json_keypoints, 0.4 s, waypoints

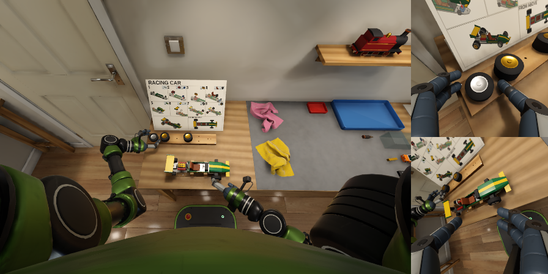R 241 -68 991, 55 34 -76, -23 -81 -53, 62, tips 0 -40 145, 12 39 146, -12 39 146. L 543 303 836, 71 -41 -57, -58 -80 -15, 64, tips 0 41 146, 12 -40 147, -12 -40 147. Base. Head 0 62. Camera 95 0 1684, 47 0 -88, 0 -100 0
{"right": {"points": [175.4, -108.7, 1082.2, 250.9, -34.3, 1012.6, 232.0, -100.8, 969.1], "thumb": [0.0, -39.9, 145.3], "index": [11.5, 39.2, 146.5], "middle": [-11.5, 38.5, 146.3]}, "left": {"points": [458.2, 352.2, 905.3, 518.6, 269.5, 830.1, 567.6, 336.4, 842.6], "thumb": [0.0, 41.0, 145.6], "index": [11.5, -40.1, 146.5], "middle": [-11.5, -39.9, 146.9]}, "base": [0.0, 0.0, 0.000], "head": [0.000, 1.084]}

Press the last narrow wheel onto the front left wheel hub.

{"right": {"points": [175.7, -109.7, 1081.2, 251.2, -34.0, 1012.7, 232.8, -101.1, 968.2], "thumb": [0.0, -40.1, 145.3], "index": [11.5, 38.8, 146.4], "middle": [-11.5, 38.9, 146.3]}, "left": {"points": [457.4, 351.5, 903.1, 525.1, 278.1, 829.8, 560.9, 327.1, 839.5], "thumb": [0.0, 29.0, 145.6], "index": [11.5, -28.0, 146.5], "middle": [-11.5, -27.9, 146.9]}, "base": [-0.2, 0.6, 0.000], "head": [-0.007, 1.081]}
